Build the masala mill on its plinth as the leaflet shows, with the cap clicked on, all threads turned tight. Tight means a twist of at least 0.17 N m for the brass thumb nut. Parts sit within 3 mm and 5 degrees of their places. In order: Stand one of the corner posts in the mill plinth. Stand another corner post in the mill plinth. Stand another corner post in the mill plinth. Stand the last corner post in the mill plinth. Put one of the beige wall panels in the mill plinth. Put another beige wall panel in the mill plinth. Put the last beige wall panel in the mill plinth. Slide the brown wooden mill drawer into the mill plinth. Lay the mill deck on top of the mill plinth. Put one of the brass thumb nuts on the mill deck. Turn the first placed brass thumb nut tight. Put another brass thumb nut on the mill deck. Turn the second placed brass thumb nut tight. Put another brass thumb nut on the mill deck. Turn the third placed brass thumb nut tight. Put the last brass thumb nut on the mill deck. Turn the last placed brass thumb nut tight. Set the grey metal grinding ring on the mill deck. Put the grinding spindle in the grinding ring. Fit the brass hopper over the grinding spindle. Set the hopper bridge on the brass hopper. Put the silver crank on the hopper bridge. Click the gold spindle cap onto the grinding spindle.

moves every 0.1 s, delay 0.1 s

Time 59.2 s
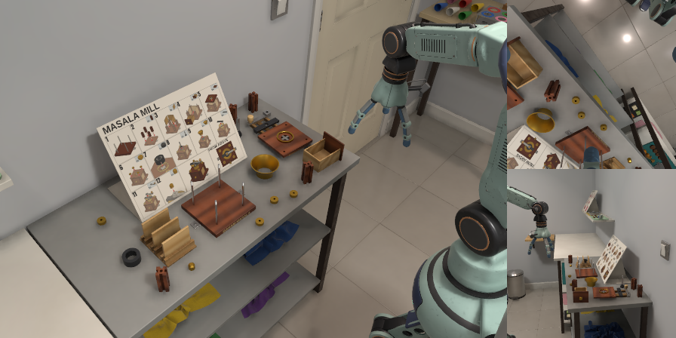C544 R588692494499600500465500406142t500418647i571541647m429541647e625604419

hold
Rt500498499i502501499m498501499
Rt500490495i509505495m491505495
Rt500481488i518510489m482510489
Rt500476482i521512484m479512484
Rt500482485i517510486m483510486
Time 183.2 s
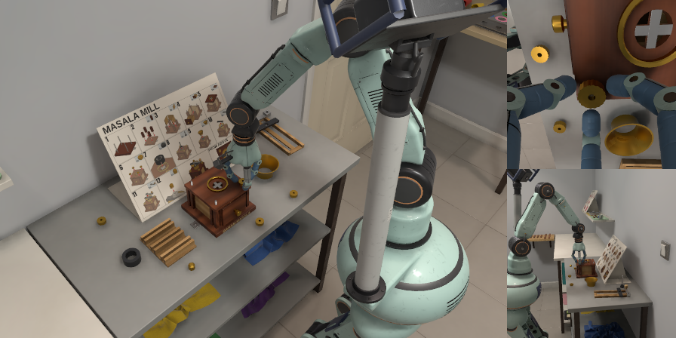C544 R497733484500600500458500591032t500476646i521512647m479512647e552606464

R499500500500443500500
R499500500500442500500
R499500500500442500500
R499500500500442499500
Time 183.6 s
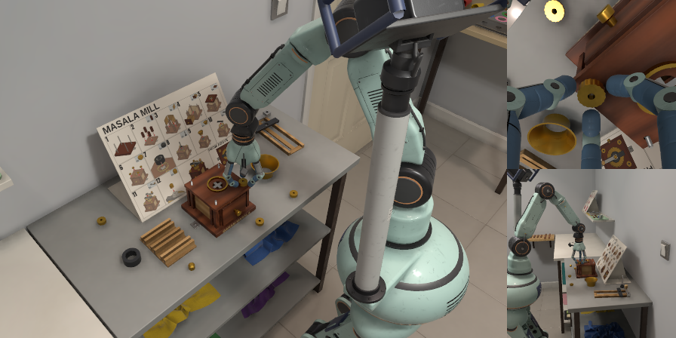C544 R497733484500600500404500527032t500476646i521512647m479512647e552606464

R499500500500443499500
R499500499500443500500
R499500499500443500500
R500500499500442500500
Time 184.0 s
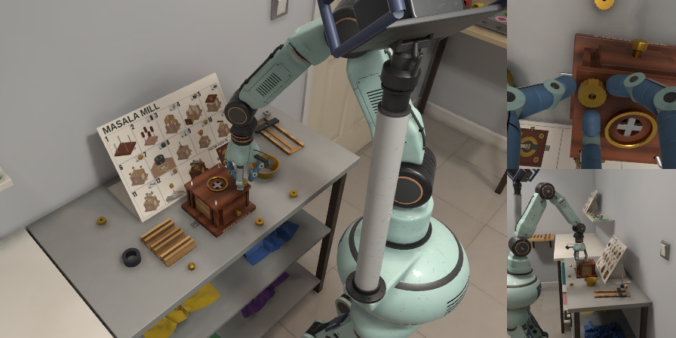C544 R496733484500600500417500444032t500476646i521512647m479512647e552606464

R500501499500443500500
R500501499500443500500
R500500499501442500500
R500500499501442500500
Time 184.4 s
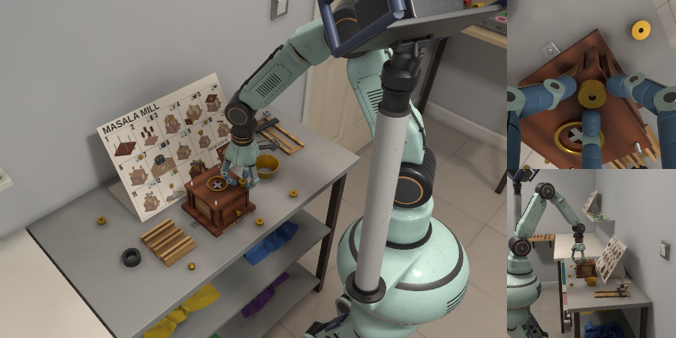C544 R496734483500600500489500401032t500476646i521512647m479512647e552606464

R501500499500444499500
R501500500500448499500
R501500500500452500500t500505500i496498500m504498500
R501500500500461500500
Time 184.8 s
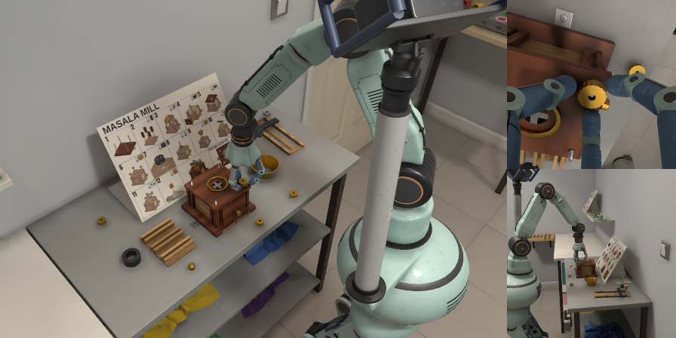C544 R496734483500600500565500424031t500476646i521512647m479512647e552606464

R500500500500472500500i495498500m504498500
R500500500500485500500t500505500i495498500m505498500
Ri500499500m504498500
Rt500499500m502499500
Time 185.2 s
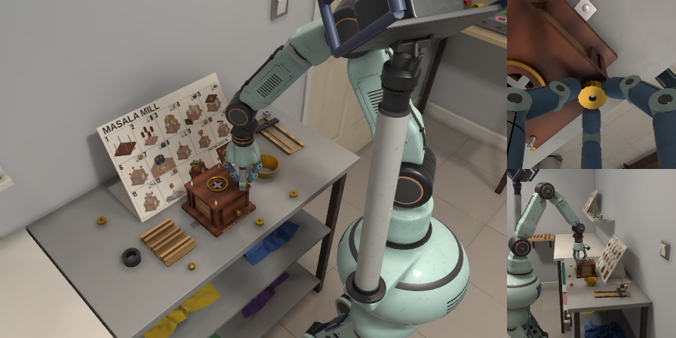C544 R496734483500600500587500451022t500481647i517511647m484509647e552606464

R500501500500500500500t500504498i494495497m505497497
R500501500500502500500t500507496i488493494m509495494
R500501500500511500500t500508497m509495495
R499501500500521500500t500508497
